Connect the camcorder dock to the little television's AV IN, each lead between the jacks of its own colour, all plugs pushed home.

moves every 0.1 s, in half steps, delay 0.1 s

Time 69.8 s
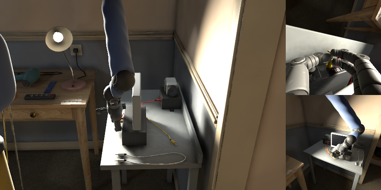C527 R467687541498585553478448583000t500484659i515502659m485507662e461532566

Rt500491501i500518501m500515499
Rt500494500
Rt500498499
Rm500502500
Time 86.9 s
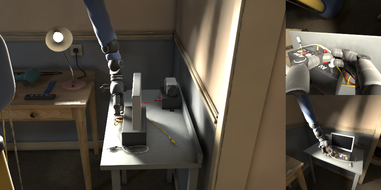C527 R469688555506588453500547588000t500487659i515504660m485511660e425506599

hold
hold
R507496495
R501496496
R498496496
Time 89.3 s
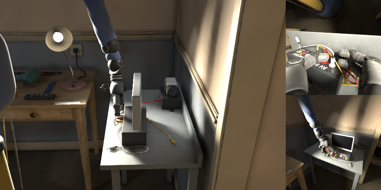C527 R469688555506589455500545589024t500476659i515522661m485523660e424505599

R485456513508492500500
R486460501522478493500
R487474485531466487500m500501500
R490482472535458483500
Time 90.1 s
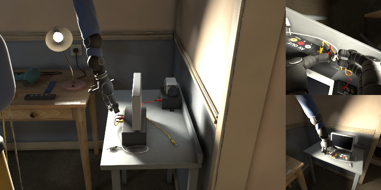C527 R465678551534594496462518591023t500476659i515522661m485522660e415497603

R502494448508428464500
R506496443496422461500
R506498440483420460500
R507498442470418462500
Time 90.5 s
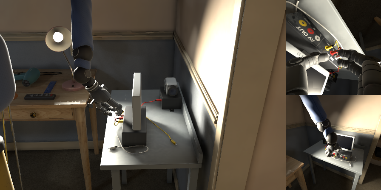C527 R466677542551584520426531560023t500476659i515522661m485522660e426509598

R509498443459420462500
R508498447455426467500
R508498450449430470500
R507498454449436475500
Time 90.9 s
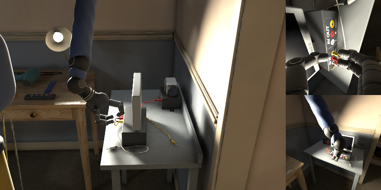C527 R468676531558577526420560499023t500476659i515522661m485522660e437520591

R505498459450440481500
R504496460453444484500
R500496462454446488500
R497498462456450492500
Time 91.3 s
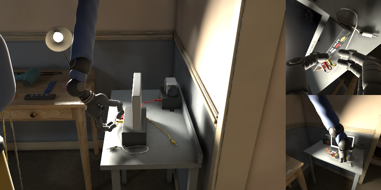C527 R469676522558578523441560446023t500476659i515522661m485522660e440523588

R494498465457452493500
R493498466462452497500
R494498468463454502500
R494498468463456504500
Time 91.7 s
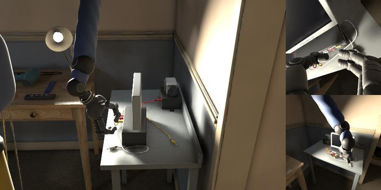C527 R469676515553583518468540414023t500476659i515522661m485522660e442524586

R493500469464452507500
R494500468464452513500
R494502468464452519500
R496502469466452523500
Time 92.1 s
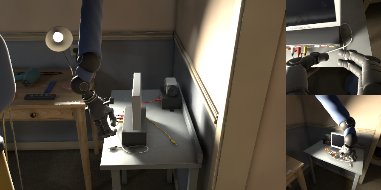C527 R467677508542590511498513401023t500476659i515522661m485522660e443523586

R496504472471456525500
R498506476476462527500
R499508480481468523500
R498506485487474520500
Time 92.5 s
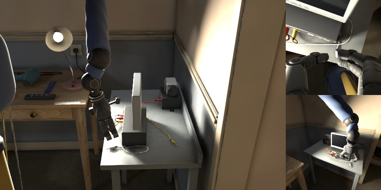C527 R466679503524597502527495404023t500476659i515522661m485522660e443522586

R498504487491482516500
R498500493495492509500
hold
hold
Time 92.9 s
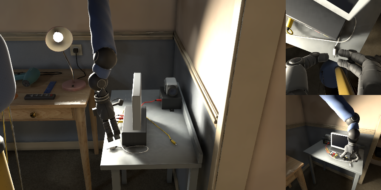C527 R465680501515599499538493408023t500476659i515522661m485522660e443522585

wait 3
R497498500
hold
hold
R508516497497500497500
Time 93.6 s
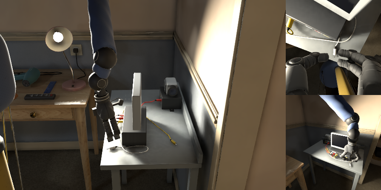C527 R465680501515599499538493408023t500476659i515522661m485522660e443522586

R518536495494502497500
R521546495493502496500
R518544495493502496500
R510538495
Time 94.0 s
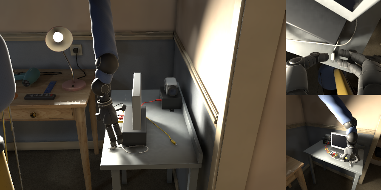C527 R469686501517598496537490408023t500476659i515522661m485522660e445524584

R503532497
R499524499499500499500
R499516499
R497510500
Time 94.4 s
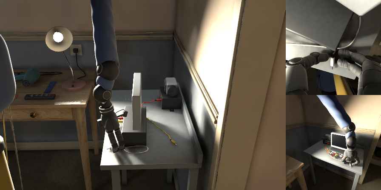C527 R470694500518598493536487408023t500476659i515522661m485522660e448527581

R499506499
hold
Rt500499502
hold
Rt500499503
Rt500502503i500495500m500496500
Rt500503502m500495500
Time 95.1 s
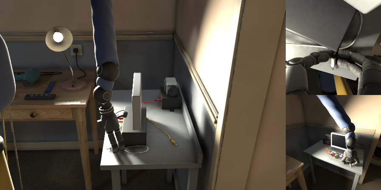C527 R470695500517598493536487408022t500477657i515522661m485522660e449528580

Ri500494500m500495500
Rt500502501i500494499m500495500
Rt500502501i500494499m500495500
Ri500495499m500495500
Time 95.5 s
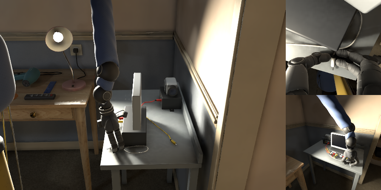C527 R470695500517598493536487408013t500481657i515516660m485517660e449528580

Rt500502501i500495500m500495500
Rt500503501i500495500m500496500
Rt500498501i500495500m500500501
Ri500495500
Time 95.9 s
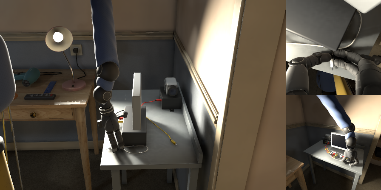C527 R470695500518598493536487408006t500483657i515511660m485513660e449528580

Ri500494499
Rt500499502i500497500
Rt500504500i500497498m500498500
Rt500508498i500495496m500495498
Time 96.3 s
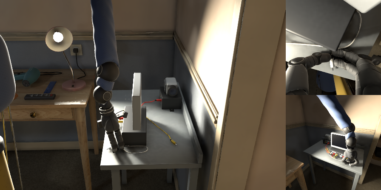C527 R470695500518598493536487408004t500482657i515506661m485512659e449528580

Rt500510496i500492494m500492496
R497494500
R499486499t500509496m500491497
R499476499
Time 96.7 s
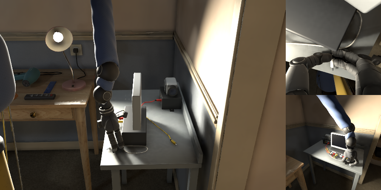C527 R470695500518598493536487408001t500485657i515505660m485512659e449528580

R499468499i500492496
R499462499t500509495m500491496
R499464499
R497476500t500510495i500492495
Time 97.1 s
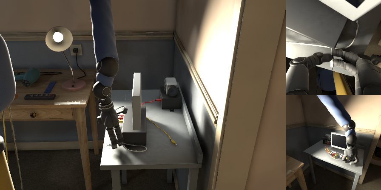C527 R470690500518598493536487408000t500485658i515505660m485511660e446525583

Rm500491496
hold
hold
R486480501503504497500
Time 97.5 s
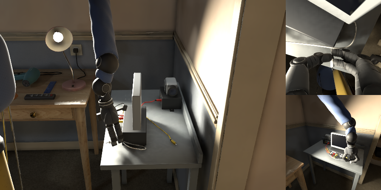C527 R470687500518598493536487408000t500485658i515504660m485511660e445524584

R472466504507508493500
R467472516516520482500
R470488530527532473500
R474492546538542470500
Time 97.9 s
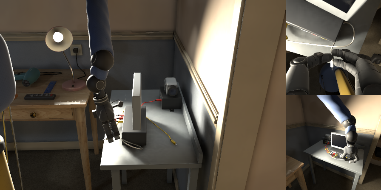C527 R466682502524597497529490405000t500486658i515504660m485511660e442522587

R477490560544548473500
R484490567546548480500
R492492571546548485500
R496492570545546492500
